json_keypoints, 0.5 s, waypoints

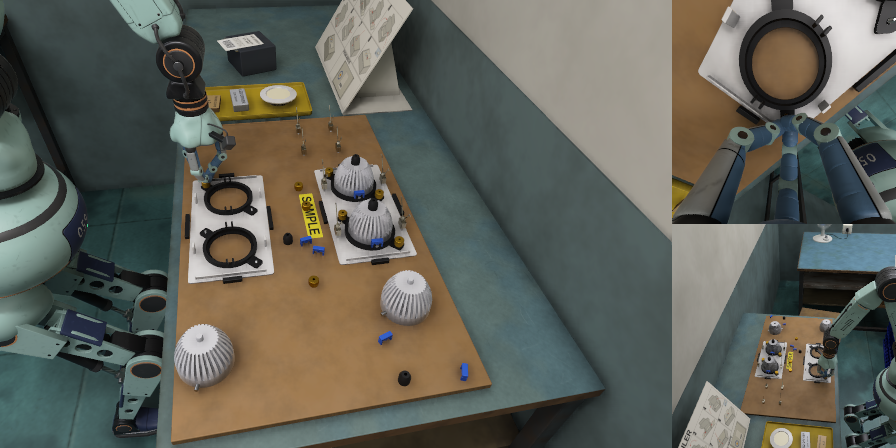R 307 -14 45, 1 1 -100, -99 -17 -1, 0, tips 0 -5 146, 9 -2 145, 3 7 144. Base. Camera 377 -807 637, 19 70 -69, 98 -22 4
{"arm": {"points": [306.3, -14.4, 165.0, 317.2, -12.0, 45.1, 297.5, -15.4, 44.9], "thumb": [0.0, -5.1, 146.4], "index": [8.9, -2.3, 144.5], "middle": [3.4, 6.6, 144.4]}, "base": [0.0, 0.0, 0.000]}

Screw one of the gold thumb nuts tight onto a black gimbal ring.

{"arm": {"points": [306.5, -18.4, 162.1, 315.5, -16.9, 42.1, 295.7, -19.9, 42.2], "thumb": [0.0, -1.7, 142.0], "index": [-0.6, -1.4, 140.1], "middle": [2.8, 0.0, 139.9]}, "base": [-0.2, -0.2, 0.000]}
